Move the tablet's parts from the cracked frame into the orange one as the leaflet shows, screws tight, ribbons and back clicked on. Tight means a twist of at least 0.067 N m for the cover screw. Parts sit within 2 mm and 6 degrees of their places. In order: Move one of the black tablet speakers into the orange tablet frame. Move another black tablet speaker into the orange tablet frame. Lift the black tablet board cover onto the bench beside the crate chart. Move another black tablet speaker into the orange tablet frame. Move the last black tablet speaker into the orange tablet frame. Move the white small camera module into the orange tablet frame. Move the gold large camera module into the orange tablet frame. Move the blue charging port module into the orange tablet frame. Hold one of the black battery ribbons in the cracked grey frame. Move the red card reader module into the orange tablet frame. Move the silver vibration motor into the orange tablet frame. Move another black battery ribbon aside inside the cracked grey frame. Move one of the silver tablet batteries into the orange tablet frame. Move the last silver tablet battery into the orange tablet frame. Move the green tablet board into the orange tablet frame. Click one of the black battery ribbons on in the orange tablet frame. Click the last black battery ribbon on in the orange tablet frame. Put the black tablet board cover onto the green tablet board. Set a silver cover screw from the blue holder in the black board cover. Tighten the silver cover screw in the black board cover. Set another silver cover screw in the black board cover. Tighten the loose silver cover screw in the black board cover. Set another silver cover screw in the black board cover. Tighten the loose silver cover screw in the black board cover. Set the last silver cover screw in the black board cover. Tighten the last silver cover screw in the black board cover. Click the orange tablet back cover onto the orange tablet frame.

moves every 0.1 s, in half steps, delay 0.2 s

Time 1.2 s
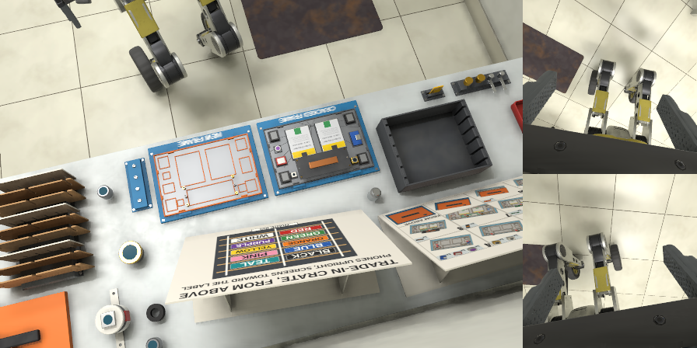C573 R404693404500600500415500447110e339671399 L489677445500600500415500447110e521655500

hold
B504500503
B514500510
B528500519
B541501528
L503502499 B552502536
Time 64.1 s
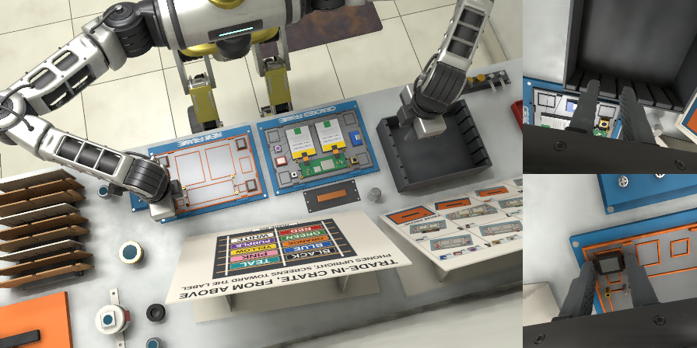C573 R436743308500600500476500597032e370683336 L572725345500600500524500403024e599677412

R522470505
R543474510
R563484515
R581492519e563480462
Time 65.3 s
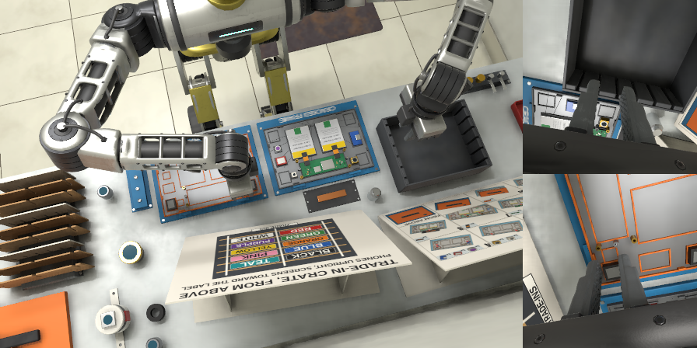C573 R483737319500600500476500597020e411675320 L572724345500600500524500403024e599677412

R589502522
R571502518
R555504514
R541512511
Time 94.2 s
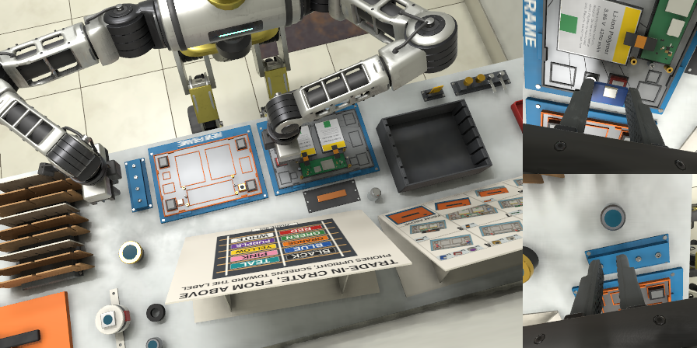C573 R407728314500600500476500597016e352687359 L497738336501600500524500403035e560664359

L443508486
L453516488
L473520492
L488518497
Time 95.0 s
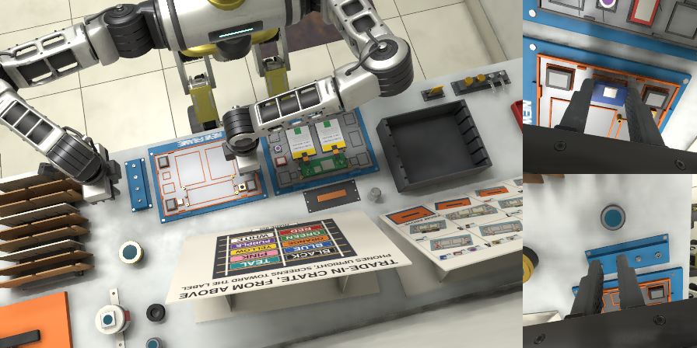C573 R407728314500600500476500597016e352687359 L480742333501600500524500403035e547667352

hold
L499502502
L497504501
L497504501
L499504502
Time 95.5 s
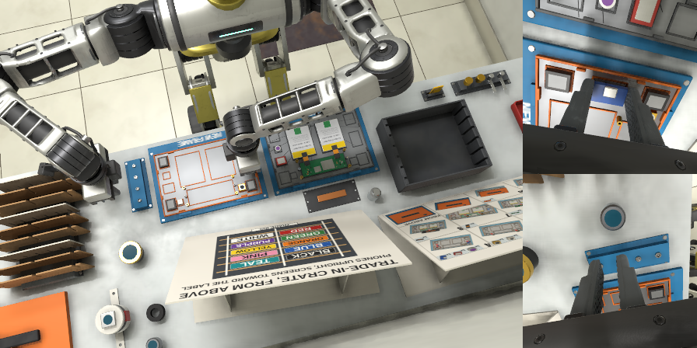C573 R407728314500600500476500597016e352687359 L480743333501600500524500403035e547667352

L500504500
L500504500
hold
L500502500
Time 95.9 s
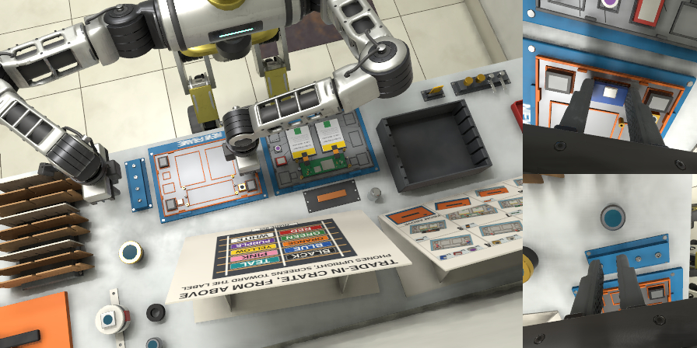C573 R407728314500600500476500597016e352687359 L480744333501600500524500403035e546667352

hold
hold
hold
L498502499
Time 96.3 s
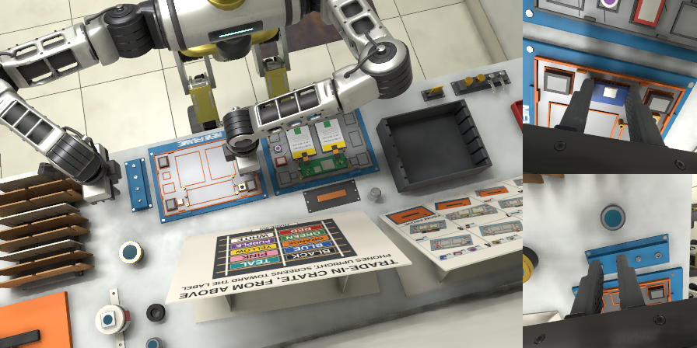C573 R407728314500600500476500597016e352687359 L480744333501600500524500403035e546668352

hold
L500504500
L500504500
L500504500
L500504500
hold
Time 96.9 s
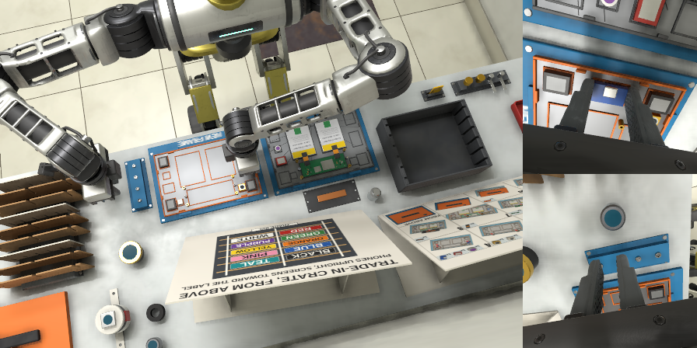C573 R407728314500600500476500597016e352687359 L480745333500600500524500403035e546668352

hold
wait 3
L498502499500500500514
L498502499500500500506
hold
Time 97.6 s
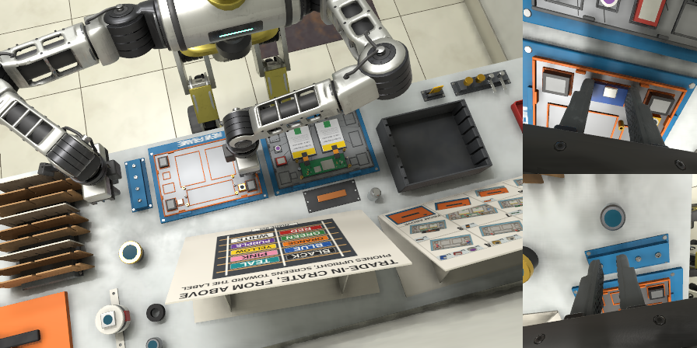C573 R407728314500600500476500597016e352687359 L480745333501600500524500403041e546668352

hold
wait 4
L500494500
L502486501
L508476501
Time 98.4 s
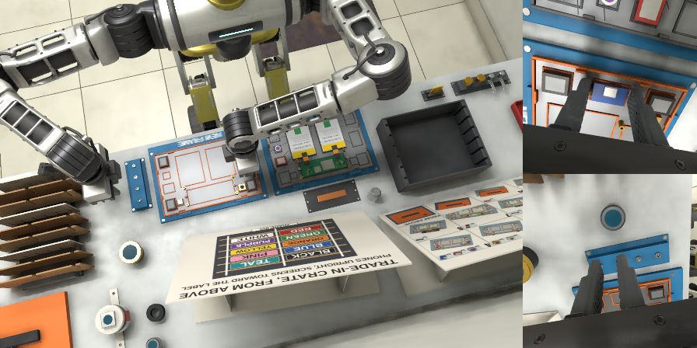C573 R407728314500600500476500597016e352687359 L480745333501600500524500403041e546668352

L518470504
L539474506
L560482507
L582492508
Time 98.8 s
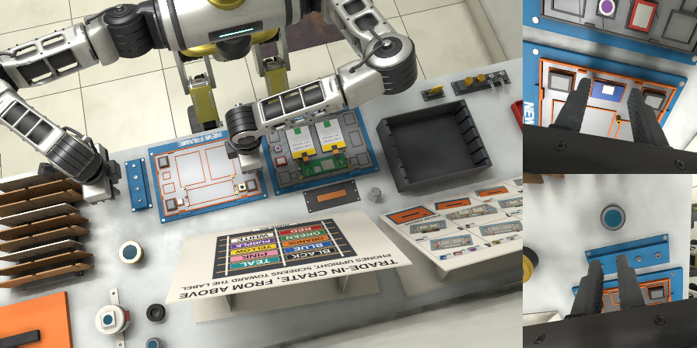C573 R407728314500600500476500597016e352687359 L484739334500600500524500403041e551665354

L595498512e583496545
L602500512
L602500512
L601500514
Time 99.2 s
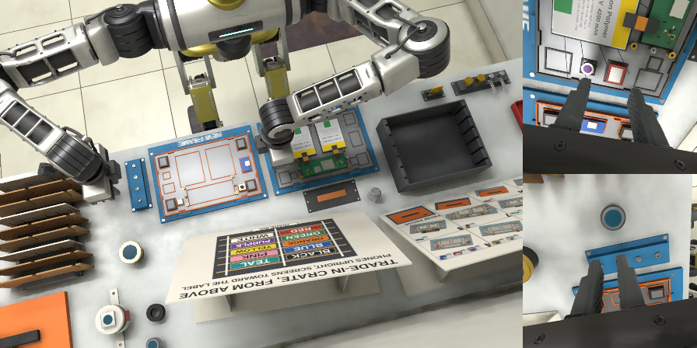C573 R407728314500600500476500597016e352687359 L504738336500600500524500403041e568665363

L598498515
L588498513e559510565
L577502508
L560512507
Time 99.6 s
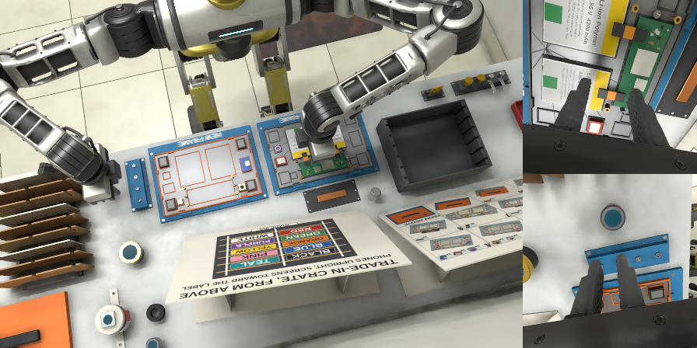C573 R407729314500600500476500597016e352687359 L524738339500600500524500403041e583668378

L545524507
L524528504
L508522501
L500514500
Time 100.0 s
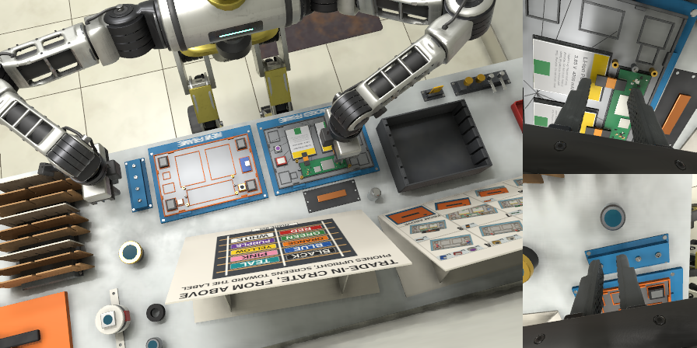C573 R407728314500600500476500597016e352687359 L534742340500600500524500403041e589672384

L500510500
hold
hold
hold
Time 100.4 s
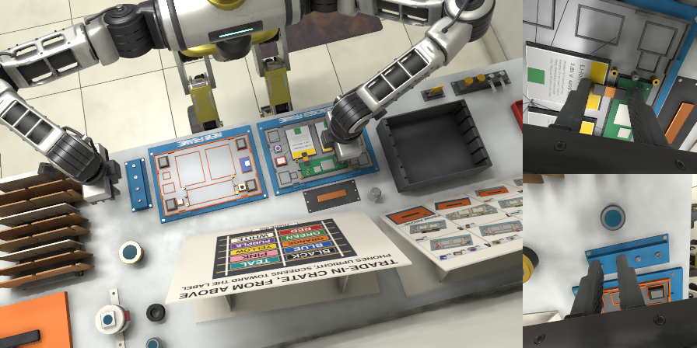C573 R407728314500600500476500597016e352687359 L534744340500600500524500403041e589673384

L500504500500500500489
hold
L500504500
hold
hold
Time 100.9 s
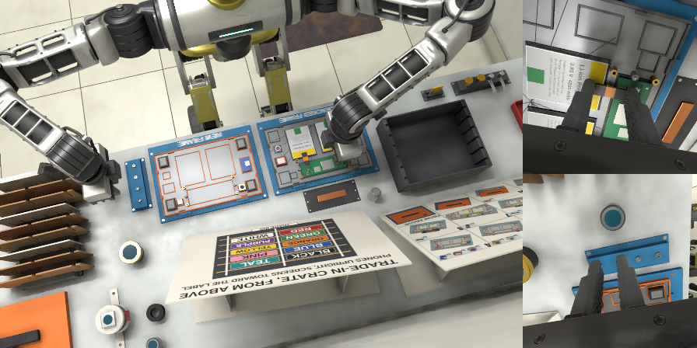C573 R407728314500600500476500597016e352687359 L534744340500600500524500403033e589673384

L499504502500500500496
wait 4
L499502502
hold
L499500502
L499498502
L499496502
L500494500
hold
L501496498
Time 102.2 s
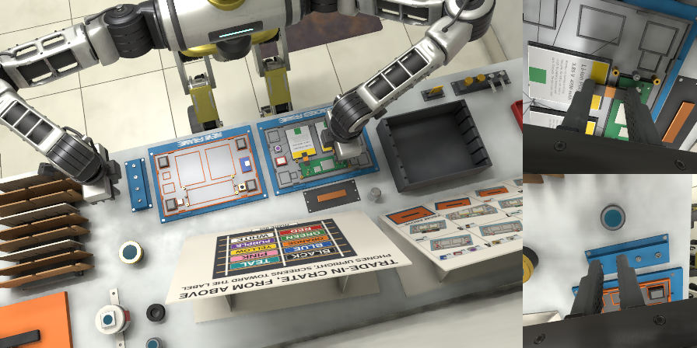C573 R407728314500600500476500597016e352687359 L534743340500600500524500403033e589672384

hold
L500498500
hold
hold
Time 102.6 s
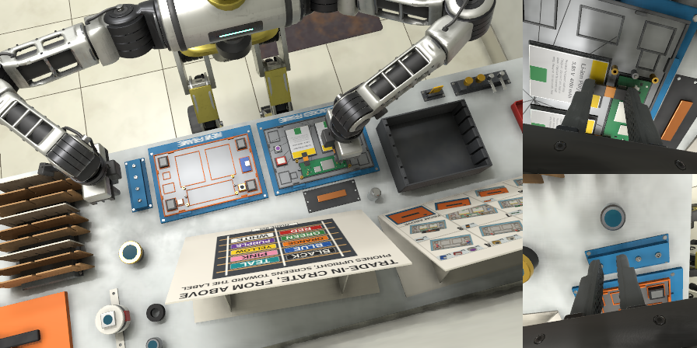C573 R407728314500600500476500597016e352687359 L534743340500600500524500403033e589672384

R524502504500500500510 L500494500
R552502510e517478471 L501486498
R580500518 L503480499
R596500521 L505476502
R604502522 L507474503
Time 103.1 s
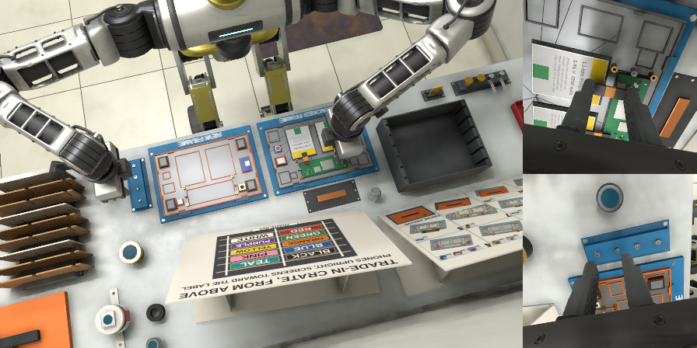C573 R417729316500600500476500597026e356684353 L535740340500600500524500403033e589671385

R606502523e562464433 L508474501
R600502522 L510476502
R596502521 L514476504
R590504520 L522474505
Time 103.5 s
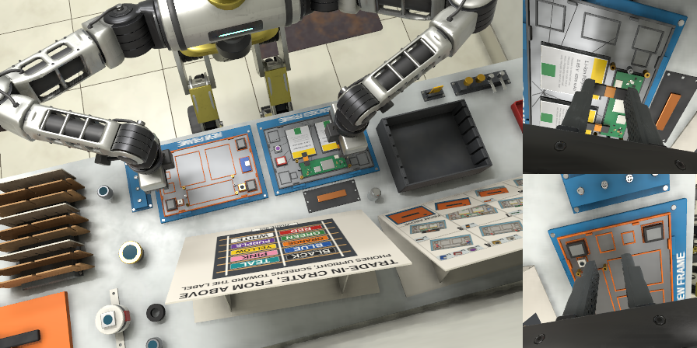C573 R439729321500600500476500597026e369677339 L536735341500600500524500403033e590670388

R585506520 L529476508e511492529
R581506519 L535476511
R580506518 L539478511
R576508516e576486472 L543480512
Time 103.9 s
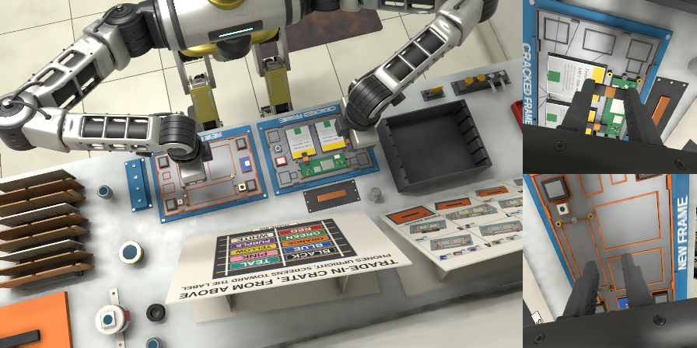C573 R457730325500600500476500597026e386672328 L542729342500600500524500403033e593669394

R574508515 L544482513
R570508516 L546488514
R563510515 L545492511
R560512513 L543494510
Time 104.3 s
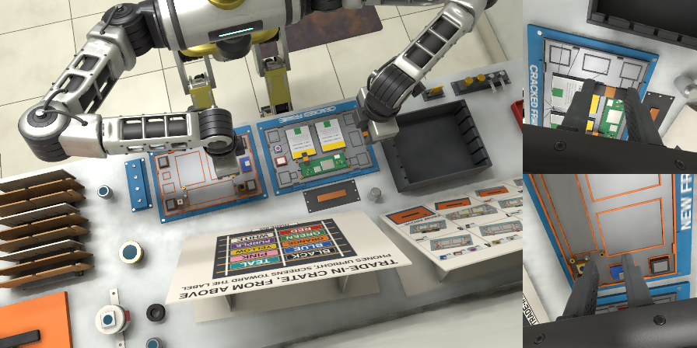C573 R473732328500600500476500597026e402670323 L552725345500600500524500403033e596672402

R559512511 L543496510
R554512511 L545498511
R550512511 L546498509
R548512510 L545498511
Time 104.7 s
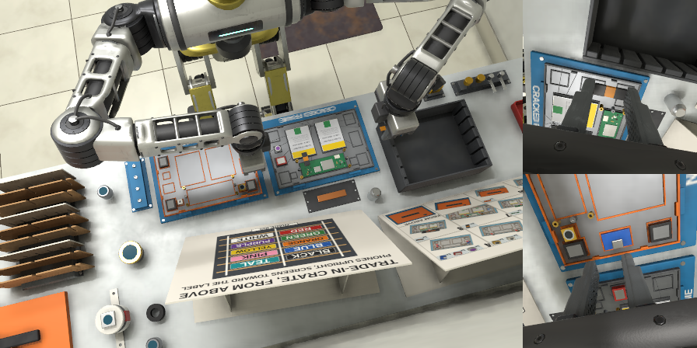C573 R486734331500600500476500597026e415671320 L561724347500600500524500403033e599675409

R545514511e548500501 L545498511
R543518510 L548498510
R540522509 L548498510
R533526506 L552500512
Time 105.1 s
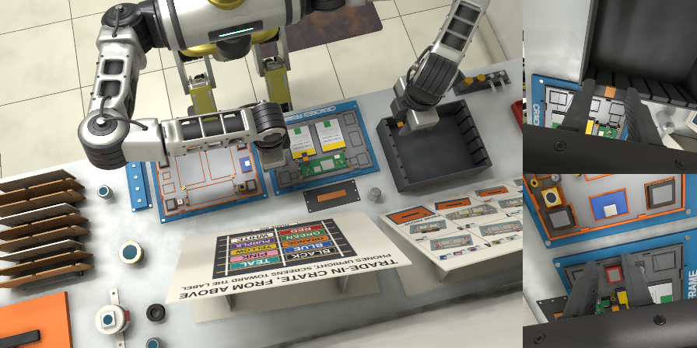C573 R497738334500600500476500597026e426672320 L573724350500600500524500403033e600679415

R524528504 L553500513
R512524503 L549500513
R504518502 L543498512
R500512500 L535498511
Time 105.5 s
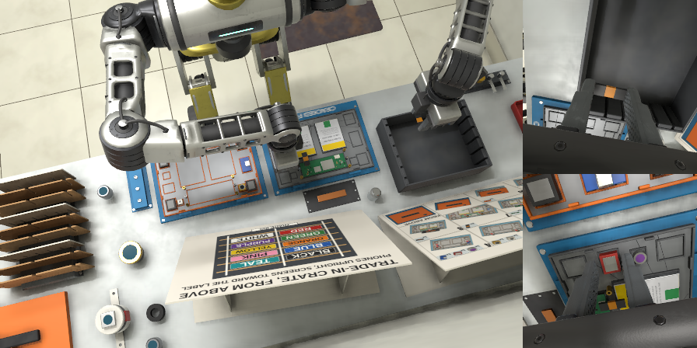C573 R501743335500600500476500597026e432675320 L582724352500600500524500403033e601683421

R500508500 L524500506
L512500503
hold
hold
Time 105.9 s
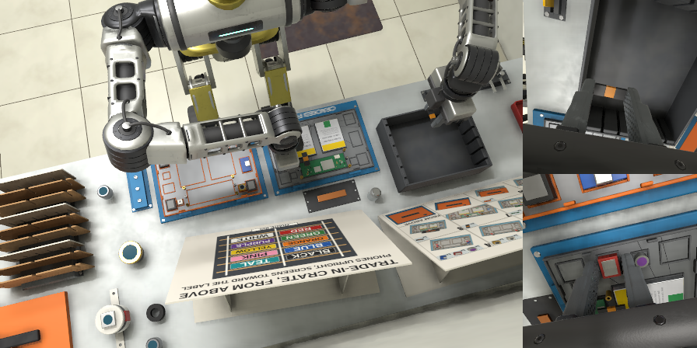C573 R501745335500600500476500597026e432676320 L588724354500600500524500403033e601685423

hold
R500500500500500500490
hold
hold
hold
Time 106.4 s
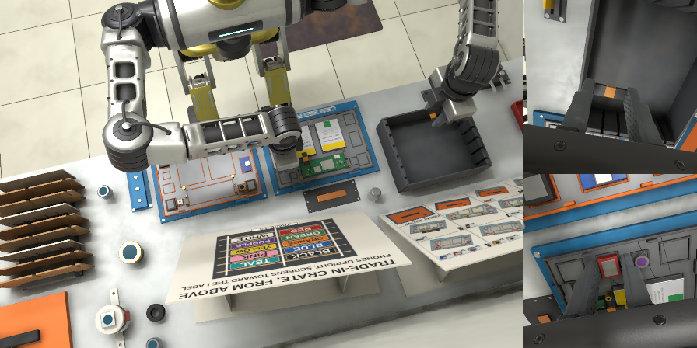C573 R501745335500600500476500597019e432675320 L588724354500600500524500403033e601685423

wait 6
R501496498
R501490498
R496478498
R486470498
R469470495
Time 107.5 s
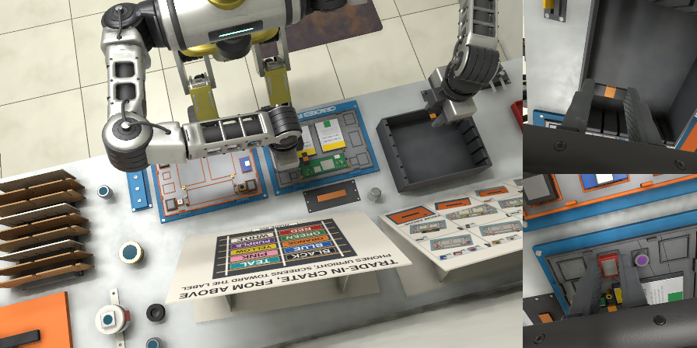C573 R501743334500600500476500597019e431674320 L588724354500600500524500403033e601685423

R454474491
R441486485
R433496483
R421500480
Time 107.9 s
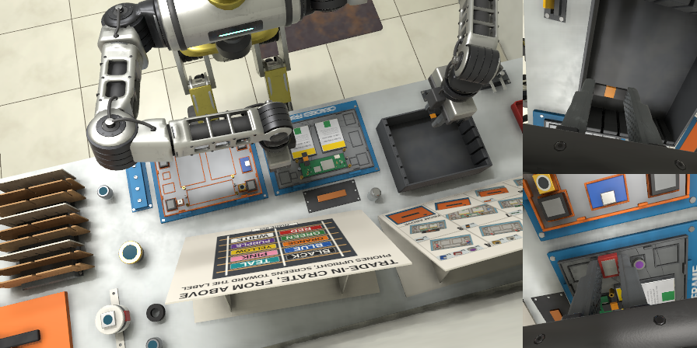C573 R494737333501600500476500597019e421672320 L588724354500600500524500403033e601685423

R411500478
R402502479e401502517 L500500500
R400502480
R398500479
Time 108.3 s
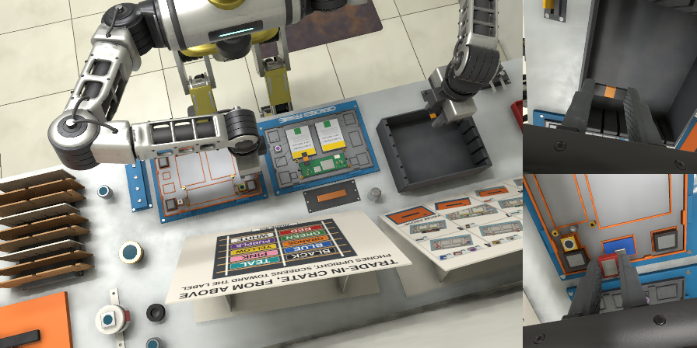C573 R476737328501600500476500597019e402673322 L588724354500600500524500403033e601685423

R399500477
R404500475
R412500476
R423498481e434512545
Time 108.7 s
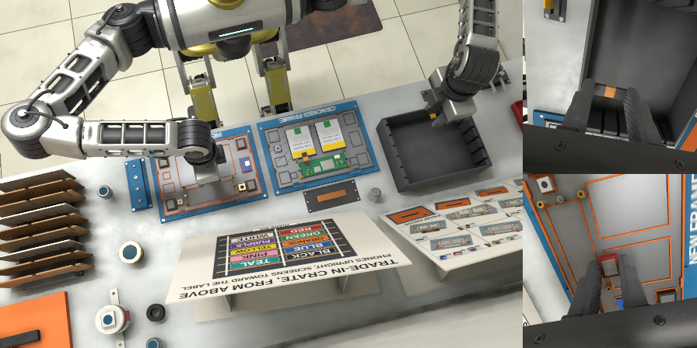C573 R454737324501600500476500597020e380676330 L588724354500600500524500403033e601685423

R433500483
R444510484
R454520486
R471522492
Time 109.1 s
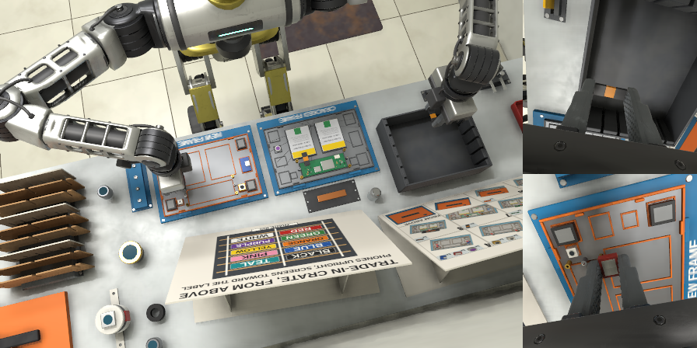C573 R438737320501600500476500597019e367680339 L588724354500600500524500403033e601685423

R488520497
R498514499
R500508500
R500504500
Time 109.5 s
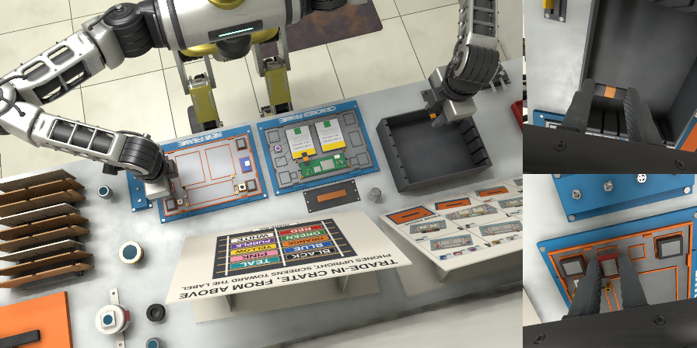C573 R433742318500600500476500597019e365682341 L588724354500600500524500403033e601685423

hold
hold
R500502500
R501502498
R501504498
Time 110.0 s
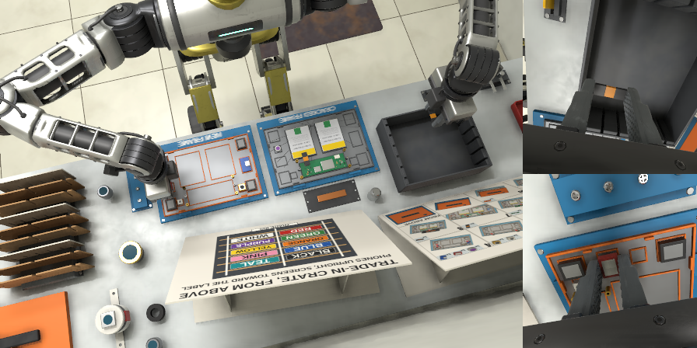C573 R433743318500600500476500597019e365682341 L588724354500600500524500403033e601685423

R501504498
R500504500
R500504500
hold
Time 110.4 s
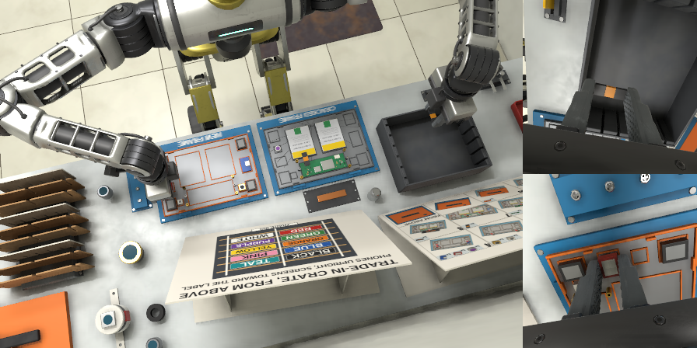C573 R433743318500600500476500597019e365683341 L588724354500600500524500403033e601685423

R500502500
hold
hold
hold
hold
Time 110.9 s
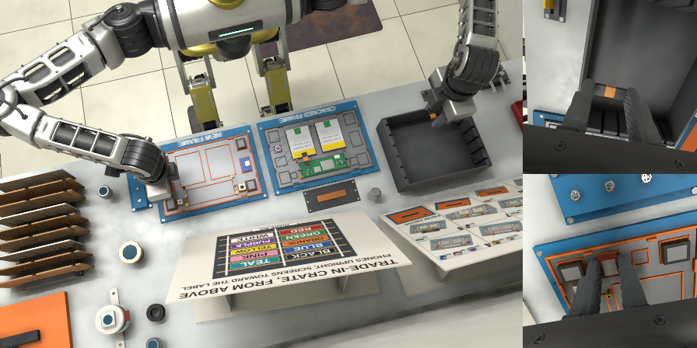C573 R433744318500600500476500597019e365683341 L588724354500600500524500403033e601685423

hold
R500502500
R500504500
R500504500
R500504500
R500506500
hold
R502506501
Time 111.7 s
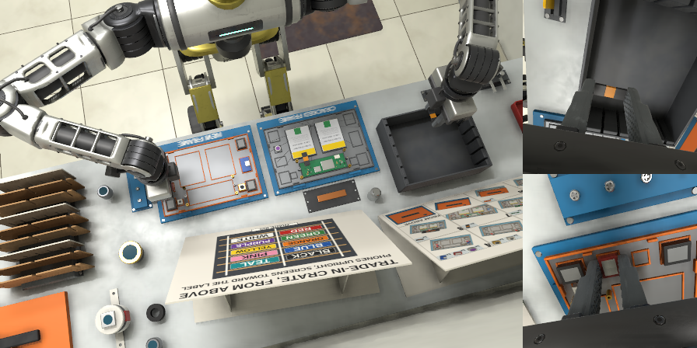C573 R433745318500600500476500597019e365683341 L588724354500600500524500403033e601685423

hold
hold
R500504500
hold
hold
R500500500
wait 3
R500500500500500500515
R500500500500500500506
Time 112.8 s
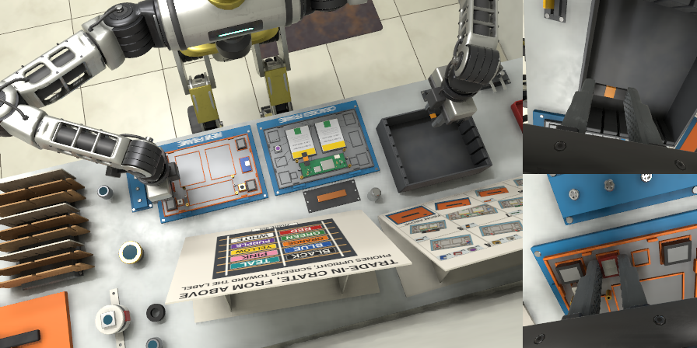C573 R433745318500600500476500597019e365683341 L588724354500600500524500403033e601685423

hold
hold
hold
hold
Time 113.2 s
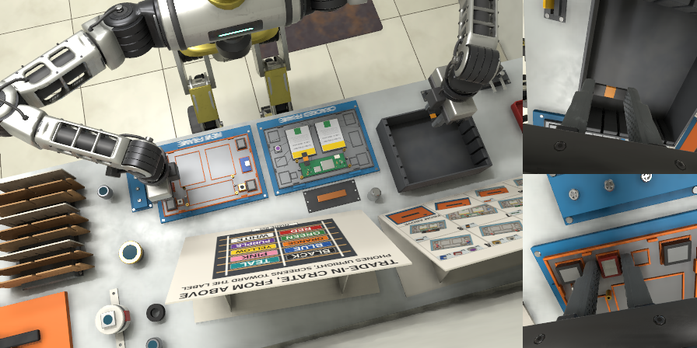C573 R433745318500600500476500597025e365683341 L588724354500600500524500403033e601685423

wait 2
R500496500
R500490500
R504480502
R513472506
R532472512
R550478520
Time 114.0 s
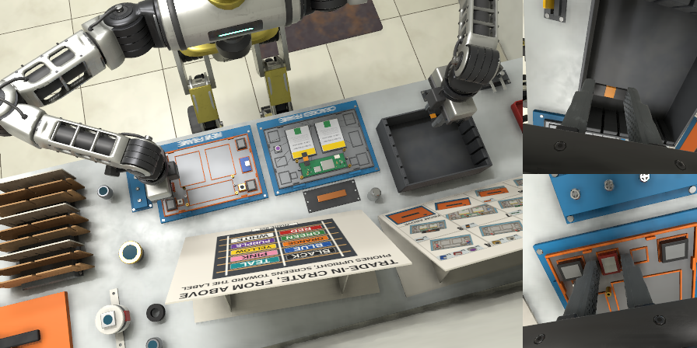C573 R434742318500600500476500597025e366682341 L588724354500600500524500403033e601685423

R567488525
R579496528
R587502530e579476450
R594502530501500498503
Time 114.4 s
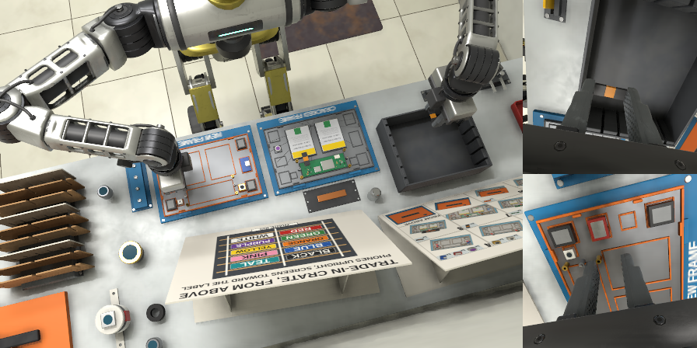C573 R448738323500600500476500597025e377678332 L588724354500600500524500403033e601685423

R595502533
R594502535500500500495
R593500537500500500500e601484475
R593498537
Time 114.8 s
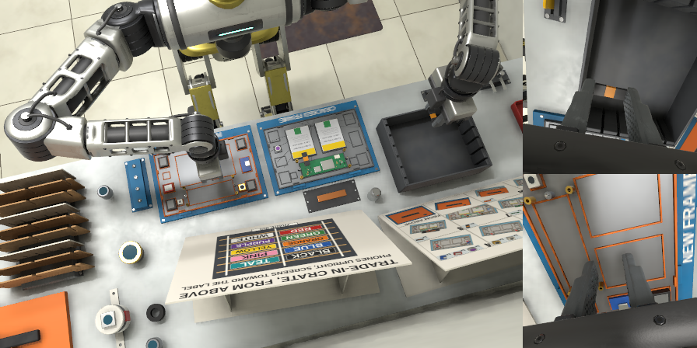C573 R466738330500600500476500597028e397674323 L588724354500600500524500403033e601684423

R590498533
R586500534
R575502529
R563506521
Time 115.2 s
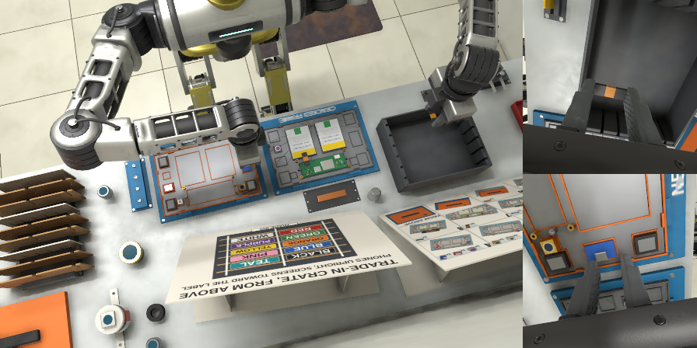C573 R485738337500600500476500597023e419672320 L588724354500600500524500403033e601685423

R550516516
R537526514
R520526509
R505520502
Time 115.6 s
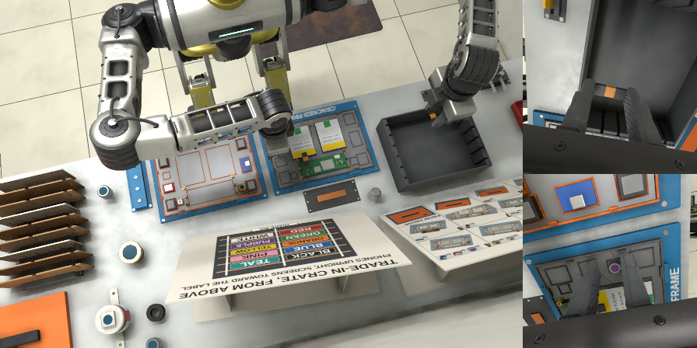C573 R498741342500600500476500597023e431674320 L588724354500600500524500403033e601685423

R499514497
R498510499
hold
hold
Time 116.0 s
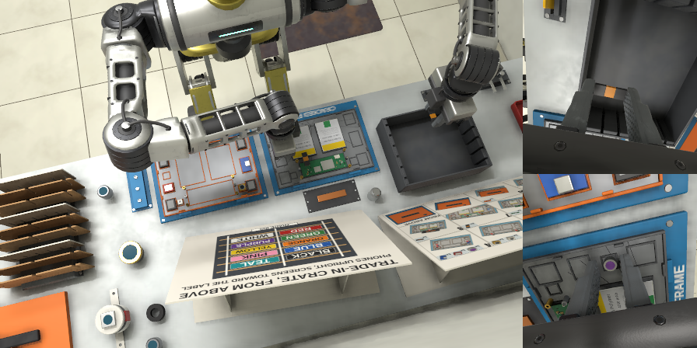C573 R499745342500600500476500597023e432676320 L588724354500600500524500403033e601685423

hold
R500500500500500500487
hold
hold
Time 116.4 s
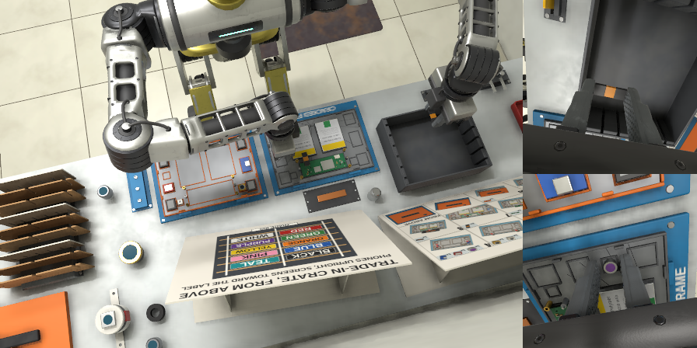C573 R499745343500600500476500597013e432676320 L588724354500600500524500403033e601685423

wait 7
R500494500
R498488499
R494478499
R486472498
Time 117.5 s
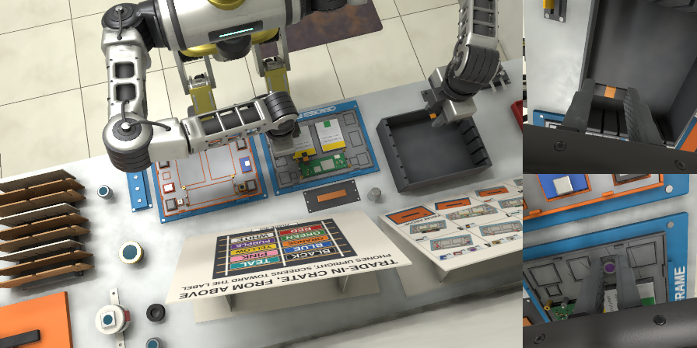C573 R499744342500600500476500597013e432675320 L588724354500600500524500403033e601685423

R471470496
R458474492
R443486486e437486498
R429496482
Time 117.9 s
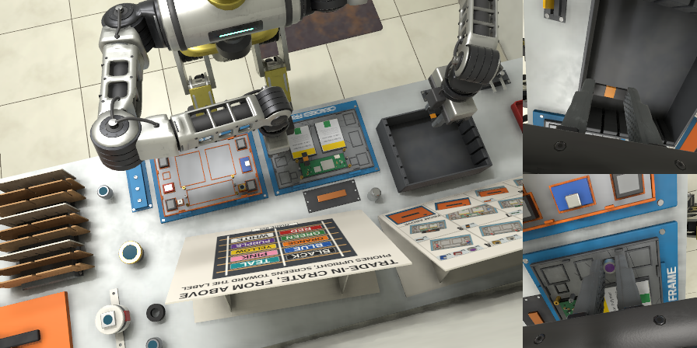C573 R492737341500600500476500597013e425672320 L588724354500600500524500403033e601685423

R419500480
R412500476
R403498472
R397498472
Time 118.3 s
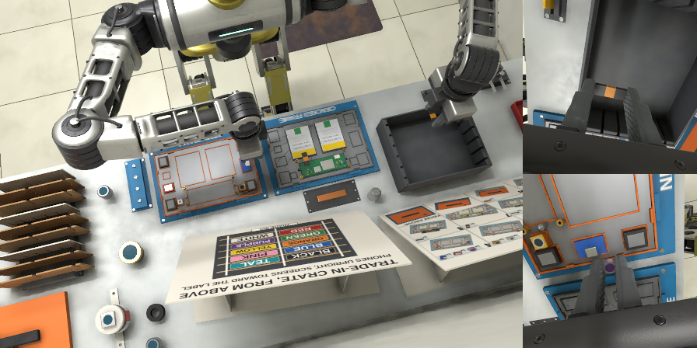C573 R477737337501600500476500597013e407672321 L588724354500600500524500403033e601685423

R398500474e389512538
R401502476
R406502476
R411502478
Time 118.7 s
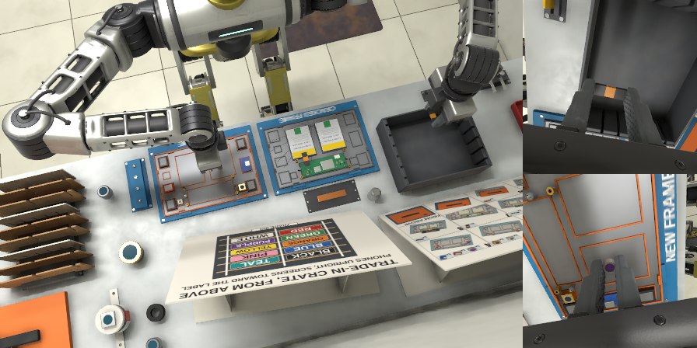C573 R455737331501600500476500597013e383675329 L588724354500600500524500403033e601685423

R424500479
R436500482
R446508485
R455520489e466514533
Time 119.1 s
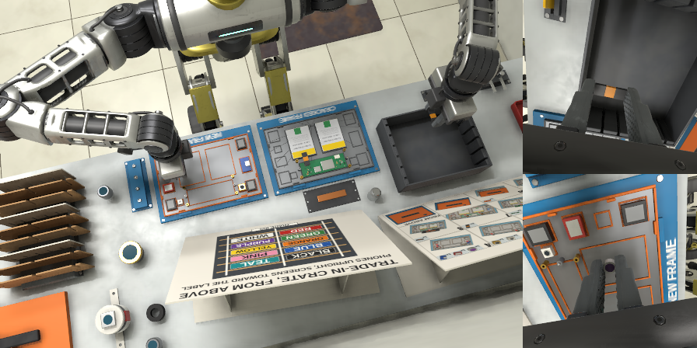C573 R438737327501600500476500597013e367681340 L588724354500600500524500403033e601685423

R472524494
R487520499
R497514501
R500510500
